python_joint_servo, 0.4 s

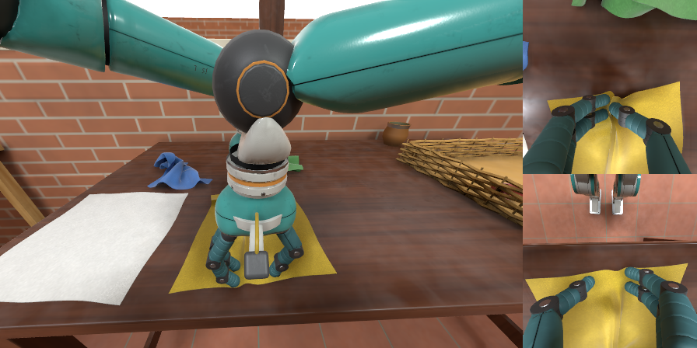R joints 84 30 -85 106 74 -77 0, 354 10 18, 1 4 -100, -8 100 4, 41, tips 0 -30 146, 12 29 146, -12 28 147. L joints 89 19 -84 50 -93 77 -39, 561 30 15, 1 5 -100, 1 -100 -5, 0, tips 0 7 143, 12 -8 145, -12 -9 145. Torso joints 478. Base. Head 0 29. Camera 199 0 259, 88 0 -48, 0 -100 0
right.servo_j([1.461, 0.531, -1.479, 1.846, 1.300, -1.337, -0.006])
right.gripper.move(0.041)
right.move_thumb(0.000, -0.030, 0.146)
right.move_index(0.012, 0.029, 0.146)
right.move_middle(-0.012, 0.028, 0.147)
left.servo_j([1.552, 0.325, -1.466, 0.876, -1.622, 1.341, -0.680])
left.gripper.move(0.000)
left.move_thumb(0.000, 0.007, 0.143)
left.move_index(0.012, -0.008, 0.145)
left.move_middle(-0.012, -0.009, 0.145)
torso.move(0.478)
base.move(0.000, 0.000, 0.000)
head.move(0.001, 0.500)

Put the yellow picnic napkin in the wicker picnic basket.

right.servo_j([1.465, 0.532, -1.475, 1.826, 1.316, -1.340, -0.033])
right.gripper.move(0.042)
right.move_middle(-0.012, 0.029, 0.147)
left.servo_j([1.548, 0.323, -1.468, 0.874, -1.622, 1.338, -0.682])
left.move_thumb(0.000, 0.001, 0.140)
left.move_index(0.012, -0.002, 0.143)
left.move_middle(-0.012, -0.001, 0.142)
